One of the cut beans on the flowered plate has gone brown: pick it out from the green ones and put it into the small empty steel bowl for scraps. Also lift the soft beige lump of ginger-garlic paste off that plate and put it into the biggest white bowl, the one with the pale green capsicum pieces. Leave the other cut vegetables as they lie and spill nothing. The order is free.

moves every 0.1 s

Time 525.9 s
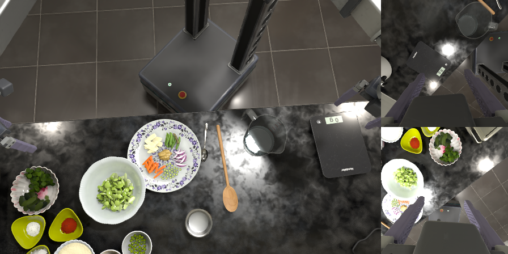C576 R402681287500600500424500565080e412618310 L606681302500600500424500565080e593618323

R499499501 L499499501500500500460
R499499503 L495499500499500500460
R499499506499500501500 L488499498499499501460
R498499513498500502500 L473499495498498502500
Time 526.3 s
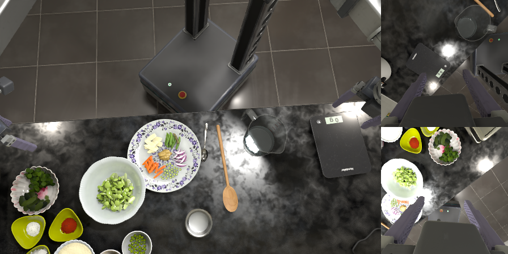C576 R402681288499600499424500565080e412618311 L603681301499600499424500565069e591618324

R496499521497500502500 L457498492496496503460
R495499526496500503500 L448498490495495503460
R494499528496500503500 L444498489495495504460
R495498527496500503500 L445497489495495504463
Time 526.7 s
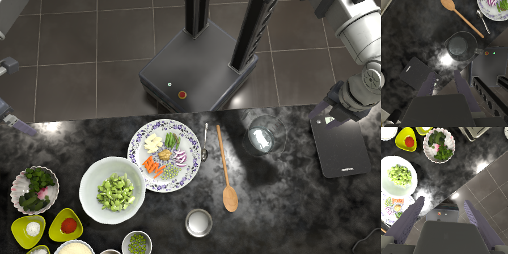C576 R400681298495600494424500565080e414618323 L582681296495600493420500560033e578618324

R496498526496500503500 L445497489495495504500
R496498527496500504500 L445497489494496504500
R495498527496500504500 L444497488494496504500
R495497527496500503500 L445496488494495504500
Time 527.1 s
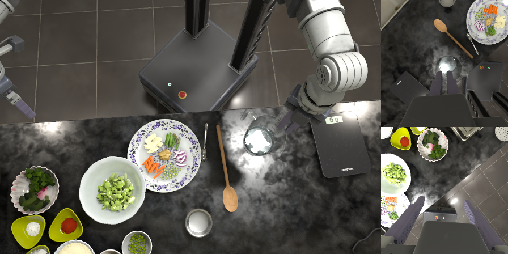C576 R399680309490599488424500565080e416618337 L559680292491598485416501554008e562618326

R496497527496500503500 L445496488495495504500
R496497526496500503500 L445496489495495504500
R496497526496500504500 L446496489494496504500
R495497527496500504500 L445495489494496504500
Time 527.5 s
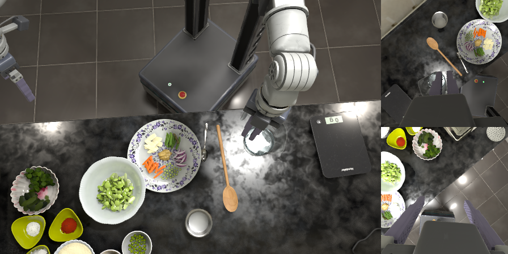C576 R398679318486598483424500565080e418618351 L540679287488597478413500549008e546618327

R496497527496500503500 L445495488494495503500
R496496526496500503500 L445494488494495503500
R496496526496500503500 L446494488494496503500
R496496527497500504500 L446494489494496503500
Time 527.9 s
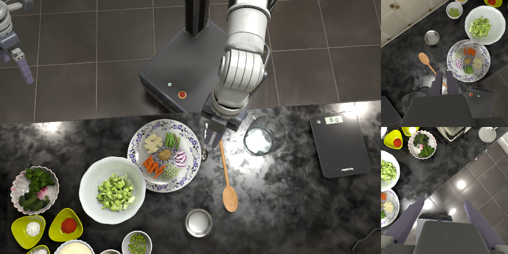C576 R396678330481595477424501565080e420618365 L514677282486594468409501542008e530618327

R496496527497500504500 L446494489494495503500
R495495526496500503500 L445493489494495503500
R496495526496500503500 L445493488494496503500
R496495526496500503500 L447493488495496503500
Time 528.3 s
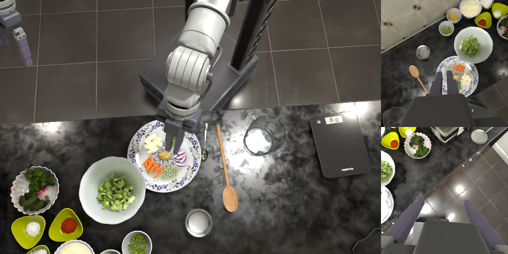C576 R394677341476593472424500565080e423618378 L492675277485590459407501536008e512618326

R496495525497500503500 L449493489495496503500
R496495525497500503500 L449493489495496503500
R496495525496501503500 L448492489494496502500
R496495526496500504500 L446492488494495502500
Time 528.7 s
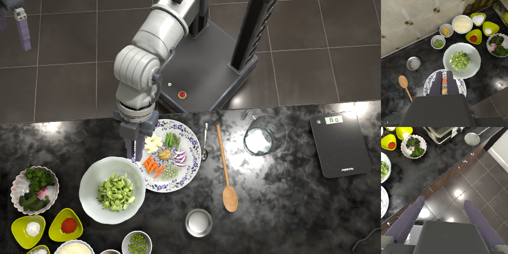C576 R393675351472590467424500565080e425618390 L470672273485586452405501530008e495618325

R496494526496500504500 L445492488494495502500
R497495524496500503500 L450492489494496502500
R497495520497500503500 L458493491495497502500
R498496515498500502500 L469495494496498501500
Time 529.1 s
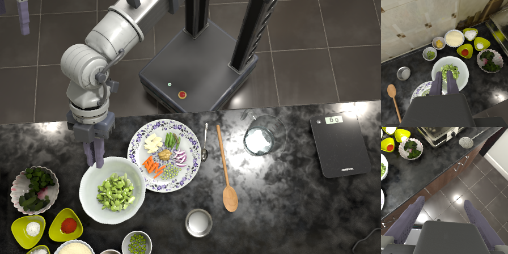C576 R391673361468587463424500565080e427618402 L451670268486582444403500524008e477618323

R499497510 L481496496498498501500
R499498506499500501500 L489497498
hold
L499499500500500500500
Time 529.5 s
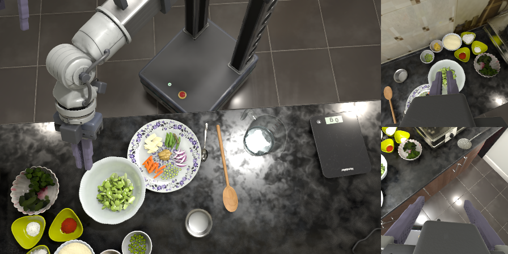C576 R391672363467587462424500565080e428618405 L446669268487581443403500523008e471618322

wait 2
R501500500
R501503500e500503499 L501502500e501503500
R500507500e500508500 L501506500e501508500
R500511500e500512500 L500511500e500512500
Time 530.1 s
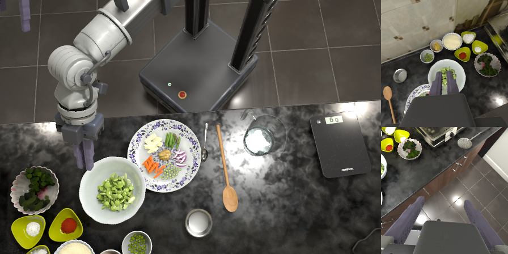C576 R391674363467587462424500565080e428619405 L447671268487581443403500523008e471619322

R500515500e500516500 L500515500e500516500
R500519500e500520500 L500519501e500520500
R500523500e499522499 L500522501e500522500
R500526501e498523498 L500525500e499523498
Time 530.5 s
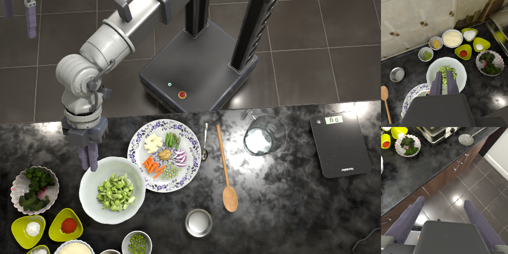C576 R391683362467587462424500565080e428627405 L447679268487581443403500523008e471627323

R500529501e497523497 L500529500e499523496
R500529500e498523497 L500528500e499523497
R501528500e499523498 L500527500e500523499
R501528500e499523499 L500527500e500523499
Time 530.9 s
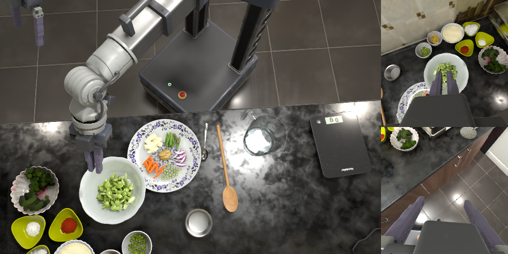C576 R391693363468587463424500565080e427637404 L447690268487582444403500523008e471637322

R500527501e500523499 L500526500e500523499
R500527500e499523499 L500526500e500523500
R500527500e500523499 L500526500e500523500
R500527500e500523499 L500526501e500523500
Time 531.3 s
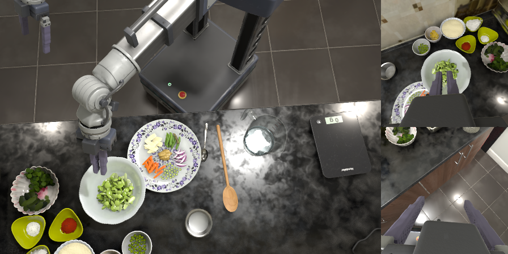C576 R391703363468587463424500565080e427647404 L446700268487582444403500523008e471647321

R500527500e500523499 L500526501e500523500
R500527500e500523499 L501526500e500523500
R500527500e500523499 L501526500e500523499
R500527501e500523499 L500526500e500523499
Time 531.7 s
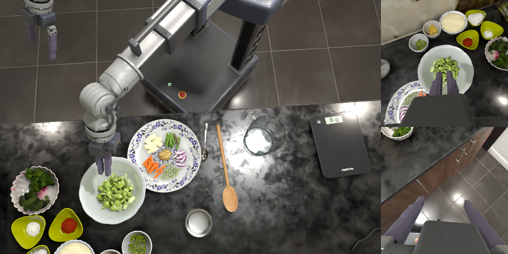C576 R391713362468587463424500565080e427657404 L447710268487582444403500523008e471657322

R501527501e500523499 L500526500e500523500
R501527500e500523499 L500526500e500523499
R500527500e499523499 L500526501e500523500
R500526500e499523499 L500526501e500523500
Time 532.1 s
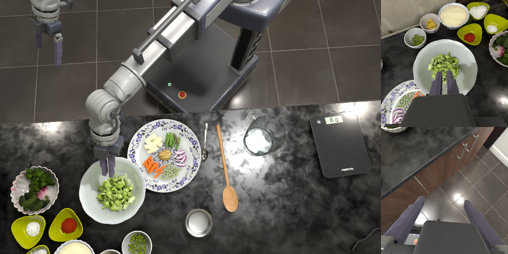C576 R391723363468587463424500565080e427667404 L447720268487582444403500523008e471667322

R500528500e499523499 L500527500e500523499
R500527500e499523499 L500526500e500523499
R500527500e499523499 L500526500e500523500
R500526501e500523500 L500525500e500523500
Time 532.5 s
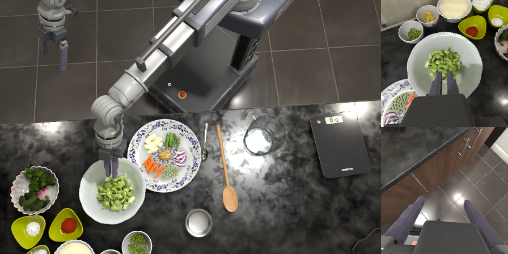C576 R391733362468587463424500565080e427677404 L447730268487582444403500523008e471677322

R500527501e500523499 L500526500e500523500
R500527500e499523499 L500526500e500523500
R500527500e500523499 L500526501e500523500
R500526500e500523499 L501525501e501523500
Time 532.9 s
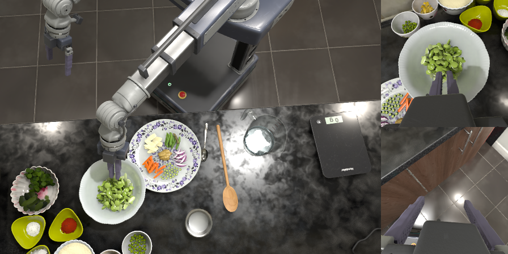C576 R391743363468587463424500565080e427687404 L446740268487582444403500523008e471687322

R501524500e501523501 L500523500e501523501
R501521500e502523502 L500520500e501523503
R500516500e502518502 L500516500e501518502
R500510501e500512501 L500510501e501512501
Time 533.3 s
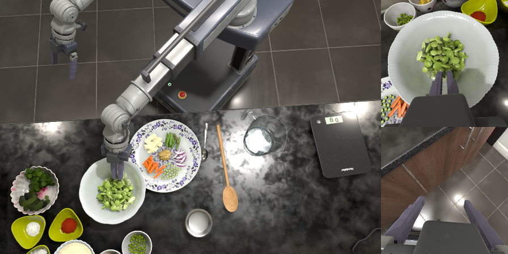C576 R391751362467587462424500565080e428696405 L447748268487581443403500523008e471696322

R500505501e500505500 L500504500e500505500
hold
hold
R500499500
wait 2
L502501503501500500500
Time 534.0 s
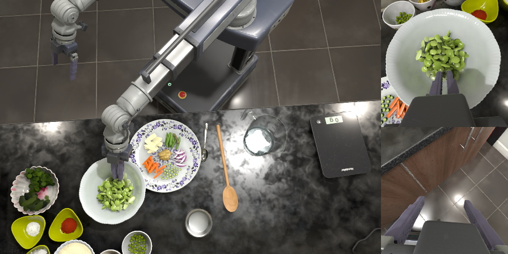C576 R391752363467587462424500565080e428698405 L446749268487581443403500523008e471698322

L503504506504501499500
L503508506507501498500
L501512504510500498500
L500514500513499497500
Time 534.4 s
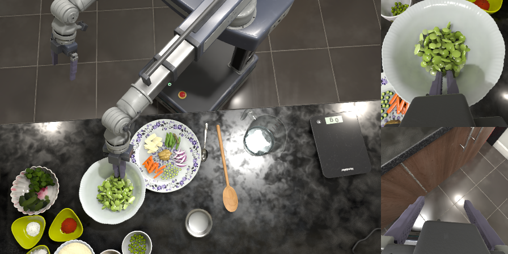C576 R391752363467587462424500565080e428698405 L447752270488586450403500523008e471698320

L499513497514500497500
L499511493514500497500
L498509492512500497500
L494505492508500498500
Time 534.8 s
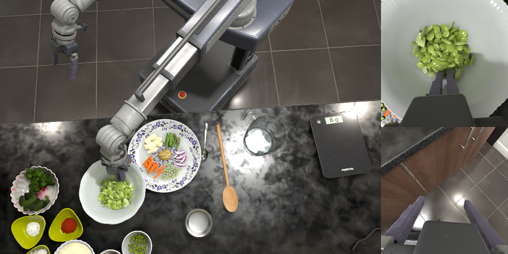C576 R391752363467587462424500565080e428698405 L447757267492594467403500523008e467698308

L492502493504500499500
L500500492
L509500489
L508499488
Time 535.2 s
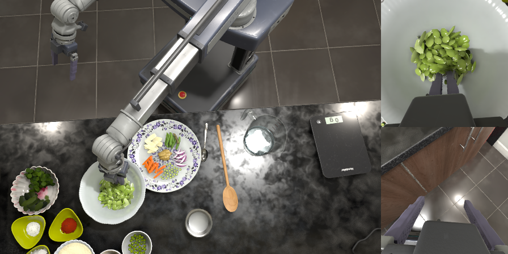C576 R391752363467587462424500565080e428698405 L447758264493595471403500523008e466698302

L500499489
L490499493
L485499495
L489499494
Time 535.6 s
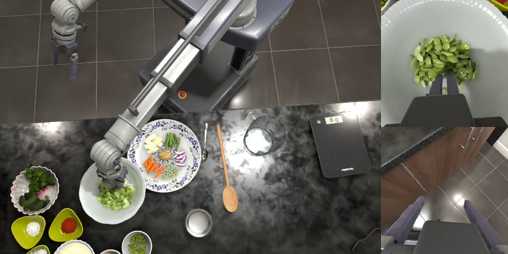C576 R391752363467587462424500565080e428698405 L444758261493595471403500523008e463698299

L497499490
L505499489
L509499489
L504499489
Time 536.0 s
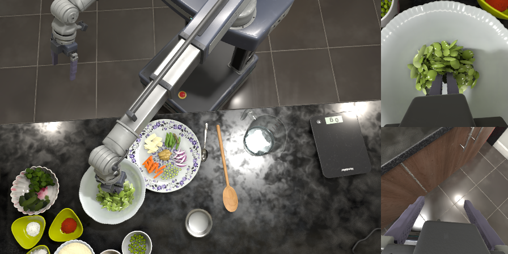C576 R391752363467587462424500565080e428698405 L445758257493595471403500523008e464698295

L496499489
L493497491497500500500
L496495493494500501500
L499492496491500502500
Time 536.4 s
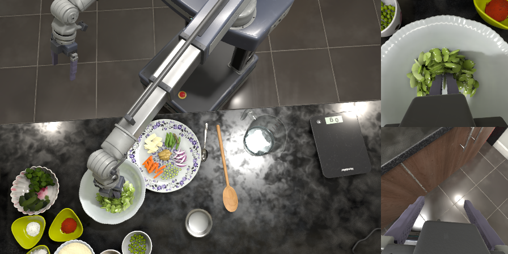C576 R391752363467587462424500565080e428698405 L443757253493595468403500523008e462698294

L500488498488500503500
L500487500487500503500
L500487500488500503500
L500491500493500502500
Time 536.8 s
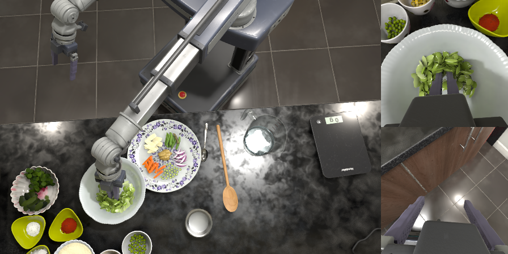C576 R391752363467587462424500565080e428698405 L443752252489587452403500523008e465698302

hold
hold
hold
hold
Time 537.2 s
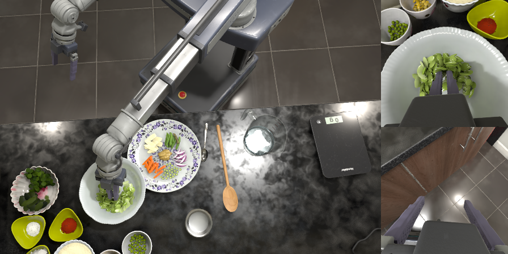C576 R391752363467587462424500565080e428698405 L443752252488586450403500523008e466698303

hold
hold
hold
hold
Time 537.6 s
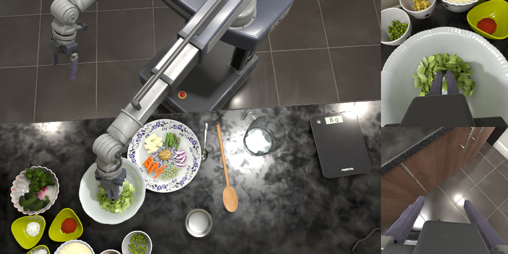C576 R391752363467587462424500565080e428698405 L443752252488586450403500523008e466698303

R500497500 L501496500
R500491500e500491499 L501490500e501491501
R500482500e500483500 L500481500e501483501
R500475500e501478501 L500474501e500478502
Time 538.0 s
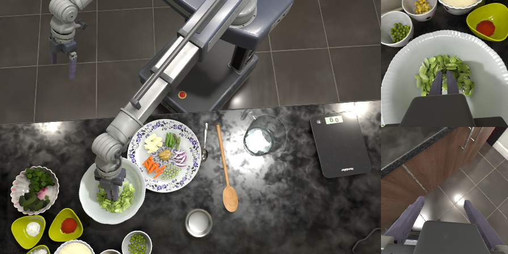C576 R391749362467587462424500565080e428694405 L443748252488586450403500523008e466694303

R500471500e502476502 L500470501e501476504
R501471501e502476502 L500470501500500500500e501476504
R501474501e501477500 L500474500e500477501
R500481500e498480498 L500480500e499480498
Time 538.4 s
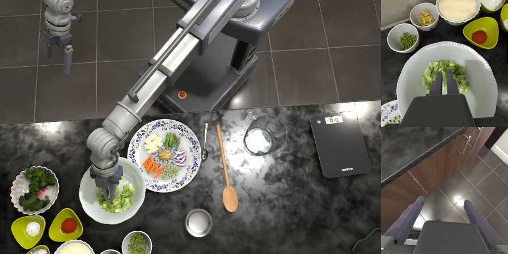C576 R391738363467586461424500565080e428684406 L443738252488585449403500523008e466684304

hold
R500498500
hold
hold
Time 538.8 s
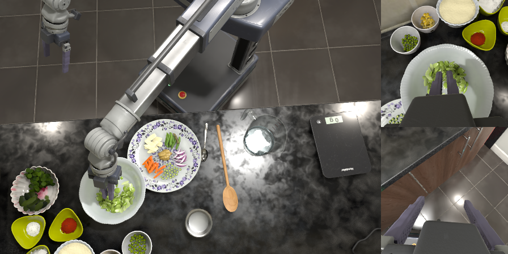C576 R391736363467587462424500565080e428682405 L443735252488586450403500523008e466682304

L501499501500500500535
L505499504500499500500
L512499510501497500500
L523500520501494500500
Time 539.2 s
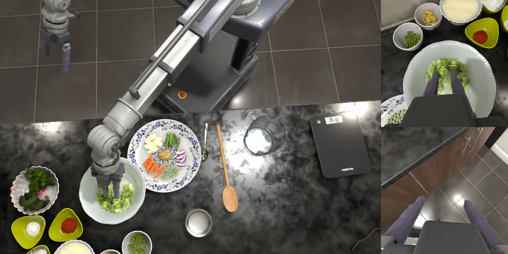C576 R391736362467587462424500565080e428682405 L445736254489586450402500521022e467682305

L532501528502491500500
L537501532502490500500
L538501533502490499500
L538501533502490499500
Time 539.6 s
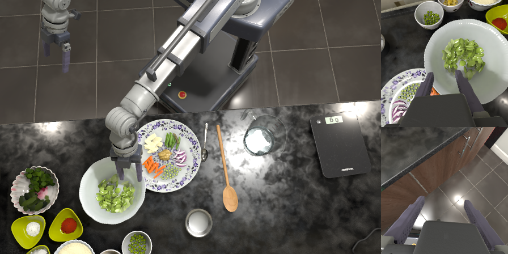C576 R391736363467587462424500565080e428682405 L460736266496587451400500508043e477682317

L538501533502490500500
L538501532502490500500
L537501531502490500500
L531501527502491500500
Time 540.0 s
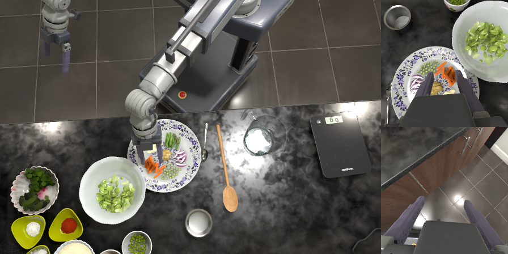C576 R391736363467587462424500565080e428682405 L477737281503588453400500492043e488682329

L524501522502493500500
L517500515501495499500
L510500509
L504499504500499500500
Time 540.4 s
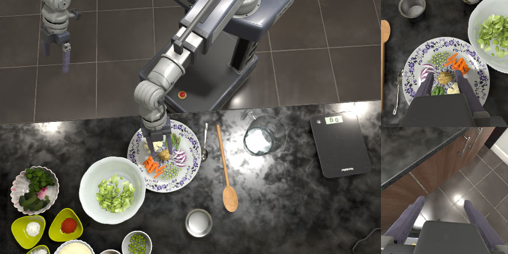C576 R391736363467587462424500565080e428682405 L483737286506589455401500487043e493682335

hold
hold
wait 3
L500500501501500500500
L499500501
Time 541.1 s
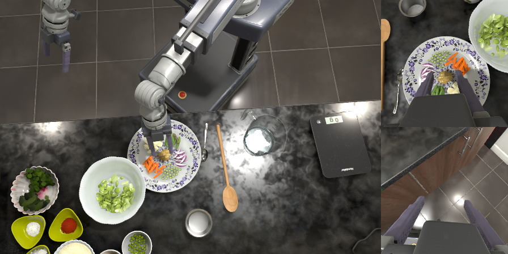C576 R391736363467587462424500565080e428682405 L483738286506589455401500486043e493682335

hold
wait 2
R500501500 L500501500
R500507500e500508500 L500507500e499508500
R500516500e500516499 L500516500e499516500
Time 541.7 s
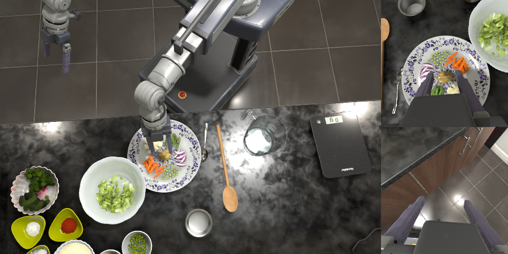C576 R391736363467587462424500565080e428683405 L483738286506589455401500486043e493683335

R500524500e499522498 L500524500e499522499
R500529500e497524497 L500528500e499524497
R500529500e497524497 L500529500e500524497
R500528500e498523498 L500528500e500523498
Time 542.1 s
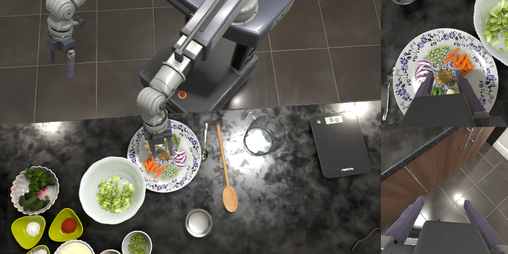C576 R391746362468587463424500565080e427693404 L483748286506590456401500486043e493693334

R500526501e499523499 L500526501e500523499
R500522501e502523502 L500522501e499523503
R500514500e502517502 L500514500e499517503
R500505500
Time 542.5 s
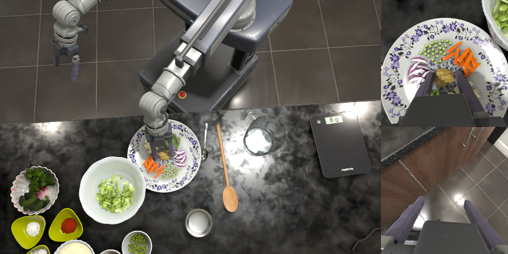C576 R391756363467587462424500565080e428702405 L483758287506589456401500486043e493702335

hold
hold
L500499500
hold
L500499500500500500477
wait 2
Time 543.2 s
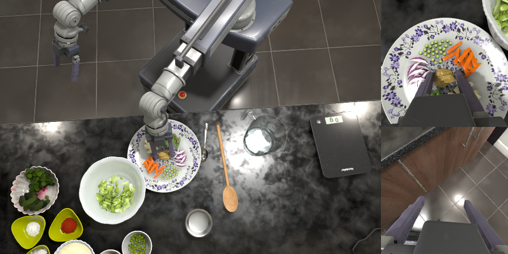C576 R391756363467587462424500565080e428702405 L483758286506589455401500486043e493702335

hold
hold
hold
hold
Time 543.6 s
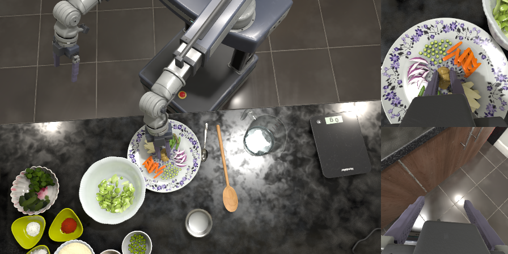C576 R391756363467587462424500565080e428702405 L483758286506589455401500486021e493702335

hold
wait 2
R500499500 L500498500
R500494500e500495500 L500494500e500495500
R500486500e500487499 L500486500e500487500
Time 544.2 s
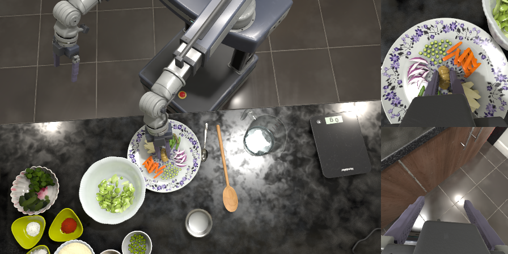C576 R391755363467586462424500565080e428701405 L483757286506589455401500486021e493701335

R500478500e501480500 L500477500e500480501
R500472500e502477502 L500472500e500477503
R500470500e503476503 L500469501e500476504
R500470501e502476502 L500470501e500476503
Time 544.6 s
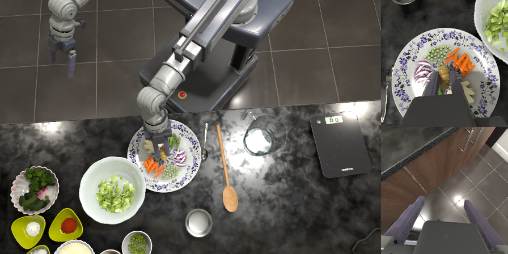C576 R391746362467586461424500565080e428692406 L483747286507589454401500486021e493692336

R500472501e501477501 L500471500e500477501
R500472500e500477500 L500472500e499477500
R500476500e499477498 L500475500e500477498
R500482500e498480497 L500482500e500480496
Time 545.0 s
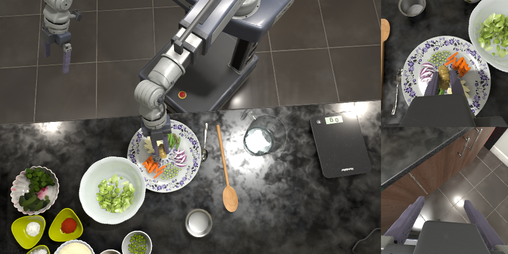C576 R391737363466586461424500565080e428682406 L483739287507588454401500486020e493682336

L500491500
hold
hold
hold
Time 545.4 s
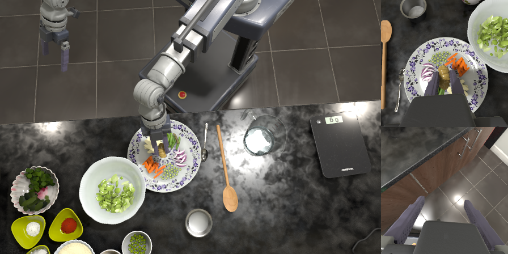C576 R391734363467587462424500565080e428679405 L483735287506589455401500486020e493679335

hold
L494499496500501500500
L487499491500504500500
L474499482500508500500
L463499475501510500500
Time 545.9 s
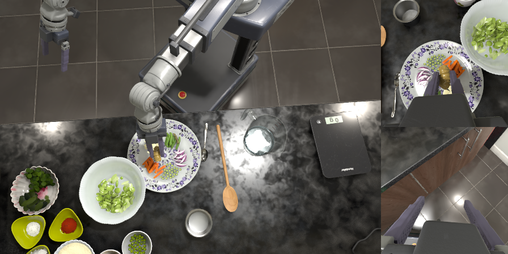C576 R391734363467586462424500565080e428680405 L478735283504589455400500492020e490680332

L457500471501512500500
L457500471501513500500
L457499472500513500500
L458499473500512501500
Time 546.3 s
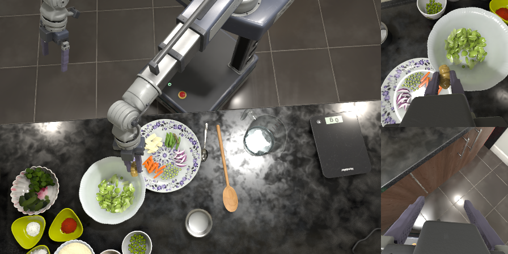C576 R391734363467587462424500565080e428679405 L460736271497590456400501509020e477679319

L464499476500510501500
L472499481501508500500
L481499488500506500500
L488499492500504500500
